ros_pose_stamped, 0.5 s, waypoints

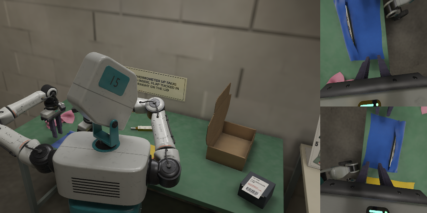R 367 200 66, 11 21 -97, 95 -30 4, 33. L 432 389 66, 4 -1 -100, -95 30 -5, 29. Camera -712 -258 901, 88 7 -47, 11 -99 5
right_pose: {position: {x: 0.3669, y: 0.1997, z: 0.0661}, orientation: {x: -0.799, y: -0.590, z: -0.105, w: 0.051}}
right_gripper: {position: 0.0328}
left_pose: {position: {x: 0.4322, y: 0.3895, z: 0.0663}, orientation: {x: -0.592, y: 0.806, z: -0.019, w: 0.013}}
left_gripper: {position: 0.0291}

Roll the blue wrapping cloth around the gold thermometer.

right_pose: {position: {x: 0.3437, y: 0.2111, z: 0.0301}, orientation: {x: -0.801, y: -0.590, z: -0.084, w: 0.062}}
right_gripper: {position: 0.0308}
left_pose: {position: {x: 0.4110, y: 0.4010, z: 0.0263}, orientation: {x: -0.592, y: 0.806, z: -0.001, w: -0.001}}
left_gripper: {position: 0.0283}
